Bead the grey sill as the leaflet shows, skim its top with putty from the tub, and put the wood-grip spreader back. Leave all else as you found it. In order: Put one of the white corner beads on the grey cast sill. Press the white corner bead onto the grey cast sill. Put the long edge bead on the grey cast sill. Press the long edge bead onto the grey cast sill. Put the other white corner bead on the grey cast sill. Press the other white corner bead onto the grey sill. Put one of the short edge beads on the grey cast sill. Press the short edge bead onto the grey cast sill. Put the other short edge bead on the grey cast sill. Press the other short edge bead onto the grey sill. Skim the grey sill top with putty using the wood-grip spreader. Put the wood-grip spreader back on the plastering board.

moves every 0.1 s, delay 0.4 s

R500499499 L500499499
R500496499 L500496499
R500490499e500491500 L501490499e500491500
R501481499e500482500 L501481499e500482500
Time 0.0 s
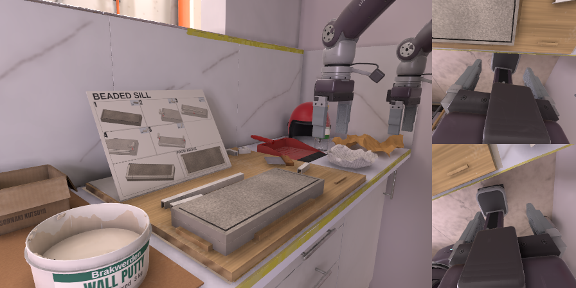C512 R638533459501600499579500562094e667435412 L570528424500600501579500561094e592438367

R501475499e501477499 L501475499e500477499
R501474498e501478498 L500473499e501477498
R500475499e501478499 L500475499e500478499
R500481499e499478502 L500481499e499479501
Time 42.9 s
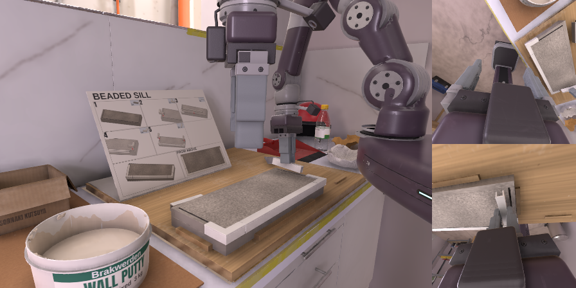C512 R552553446504598479569512572015e566432439 L507513337499600500501500600094e565423319

R500501497
R499501496
R499502494
R499502494
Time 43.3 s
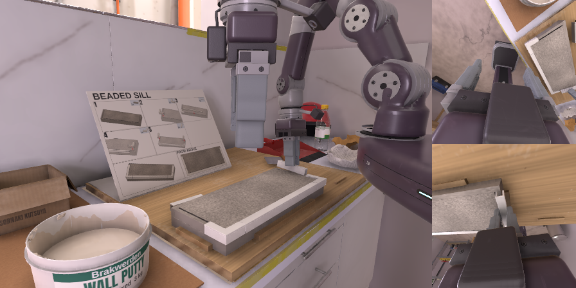C512 R556556449505598480569511572015e566434443 L507513337499600500501500600094e565423319

R502500495
R503500494
R502501495500501497500
R501502496501501493500
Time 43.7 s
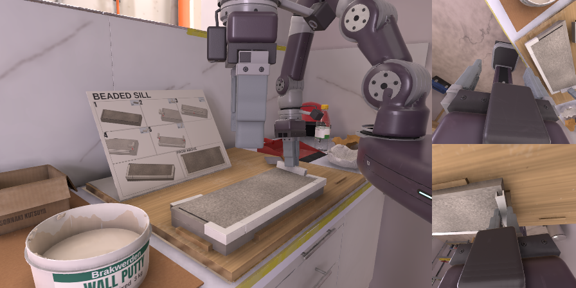C512 R556557448505598481569510572015e565434442 L507513338499600500501500600094e565423319

R499503497502501492500
R499504497502501492500
R499504498501501495500
R499503498
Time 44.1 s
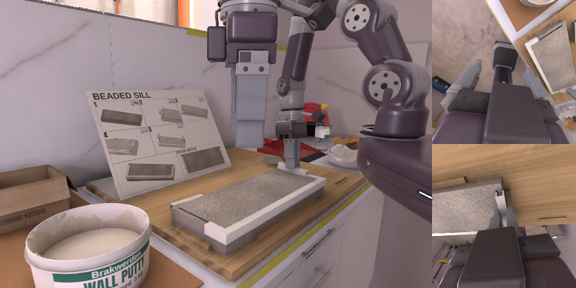C512 R556557448507598482569509572015e565434442 L507513338499600500501500600094e565423319

R499502498
hold
hold
hold
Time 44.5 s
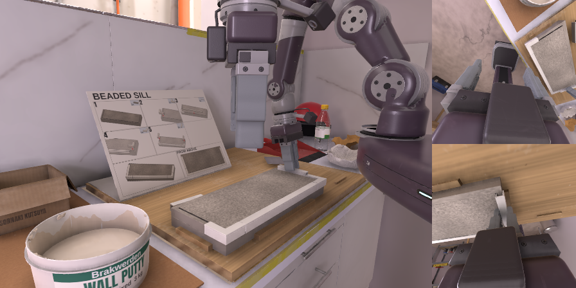C512 R556559448519597484569498572015e559437441 L507513337499600500501500600094e565423319

R500500498500501501510
hold
hold
hold
R501496500
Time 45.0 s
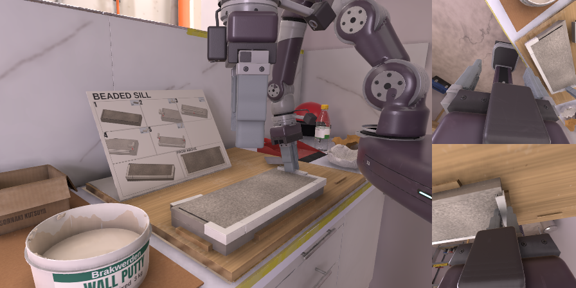C512 R556559448519597485569498572015e559437442 L507513338499600500501500600094e565423319

R501490500
R498490496
R492495490499500500500
R491502489
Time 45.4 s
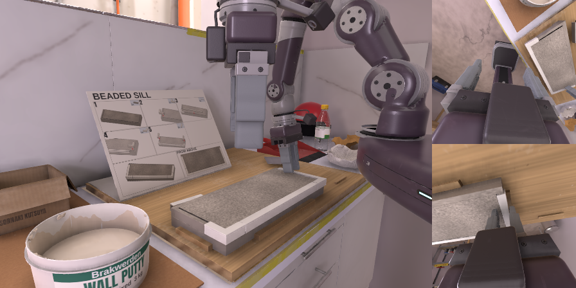C512 R556559447518597484570499571025e559437442 L507513337499600500501500600094e565423319

R495507494
R499507498
hold
R502501499500500501500
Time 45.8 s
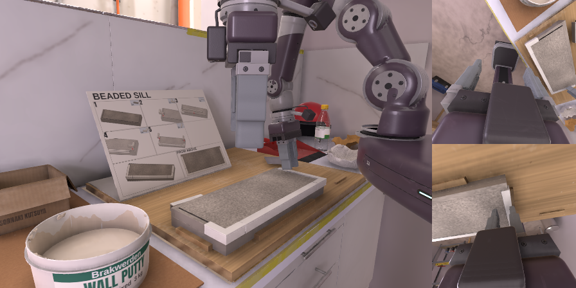C512 R553557445518597484570499571025e558436439 L507513337499600500501500600094e565423319

hold
hold
R489490492500494501500
R476481485501488502504
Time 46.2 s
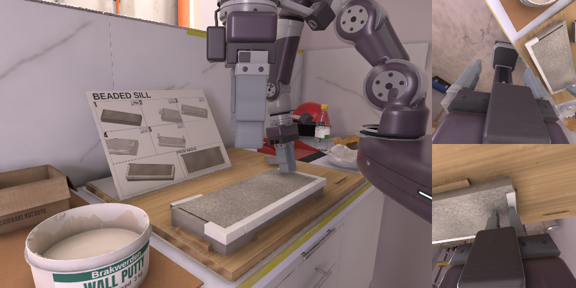C512 R552559444518597484570499571025e557437440 L507513337499600500501500600094e565423319

R466483480502481503500
R461492476502475503508
R457498475501472504500
R456499475501472505505
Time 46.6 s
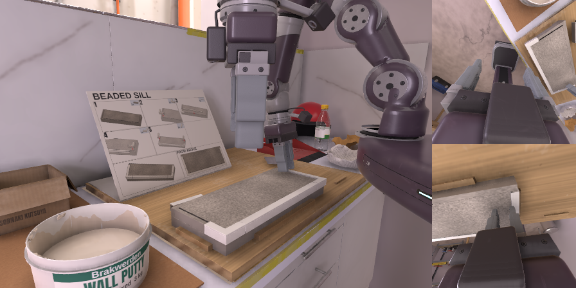C512 R547555442517597486564500577027e556434434 L507513338499600500501500600094e565423319

R457499476501472505500
R457498475500472505504
R456499474499472506500
R456499474499472506500
